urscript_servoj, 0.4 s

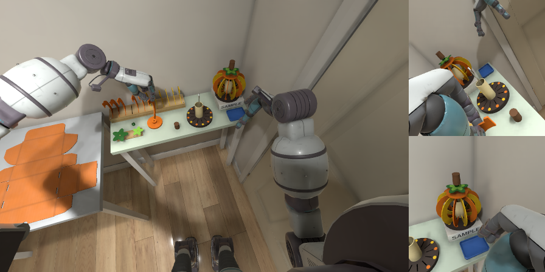R joints 10 13 0 133 15 -93 49, 538 -196 211, 12 46 -88, 88 -46 -12, 119, tips 21 -14 152, 30 130 154, 6 130 155. L joints 62 53 -62 92 102 -58 -58, 668 210 187, 5 -11 -99, -16 98 -12, 0, tips 22 -50 153, 26 -67 154, 9 -55 79. Torso joints 554. Base. Camera 115 -5 758, 51 -3 -86, -6 -100 0
servoj([0.1778, 0.2246, 0.0085, 2.3260, 0.2662, -1.6193, 0.8586]) # right
rq_move(0) # right
set_thumb([0.021, -0.014, 0.152]) # right
set_index([0.030, 0.130, 0.154]) # right
set_middle([0.006, 0.130, 0.155]) # right
servoj([1.0852, 0.9183, -1.0737, 1.6091, 1.7843, -1.0158, -1.0038]) # left
rq_move(255) # left
set_thumb([0.022, -0.050, 0.153]) # left
set_index([0.026, -0.067, 0.154]) # left
set_middle([0.009, -0.055, 0.079]) # left
set_torso([0.554])
set_base([0.000, 0.000, 0.0000])

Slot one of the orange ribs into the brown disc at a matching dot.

servoj([0.1781, 0.2247, 0.0101, 2.3266, 0.2683, -1.6192, 0.8584]) # right
servoj([1.1741, 0.6732, -1.1265, 1.4261, 1.7528, -1.0813, -1.0352]) # left
set_thumb([0.025, -0.065, 0.147]) # left
set_index([0.028, -0.053, 0.149]) # left
set_base([0.000, 0.000, 0.0002])
